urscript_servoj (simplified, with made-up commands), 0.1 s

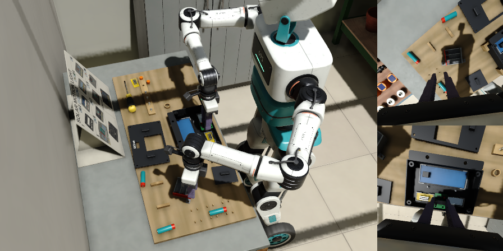R joints 91 10 -97 106 -91 83 91, 348 21 925, -1 0 -100, 7 -100 0, 33. L joints 93 62 -90 94 -88 93 7, 479 362 984, 0 0 -100, -43 -90 0, 25. Torso joints 395. Base. Camera 665 1165 2312, -13 -63 -76, -98 20 0
right: servoj([1.5852, 0.1822, -1.6974, 1.8495, -1.5851, 1.4459, 1.5921])
right: rq_move(189)
left: servoj([1.6233, 1.0754, -1.5674, 1.6370, -1.5429, 1.6184, 0.1161])
left: rq_move(206)
set_torso([0.395])
set_base([0.000, 0.000, 0.0000])

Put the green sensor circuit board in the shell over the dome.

right: servoj([1.5775, 0.1824, -1.7061, 1.8518, -1.5993, 1.4372, 1.5930])
right: rq_move(195)
set_base([0.000, 0.000, -0.0005])
